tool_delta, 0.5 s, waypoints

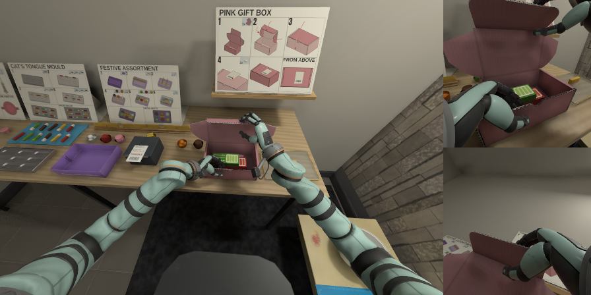R 68 336 378, -62 34 71, 4 -89 46, 32, tips 13 18 104, 18 61 105, 3 63 104. L -6 490 302, 70 71 -5, -7 0 -100, 20, tips 13 -23 104, 18 -55 105, 4 -55 105. Base. Head 4 42. Camera 558, -1 76 65, 100 1 0

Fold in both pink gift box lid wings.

R499500472500500500499t500501500i500499500m500498501 L500499480500500500508t500504500i499495500m500495500 B500500500
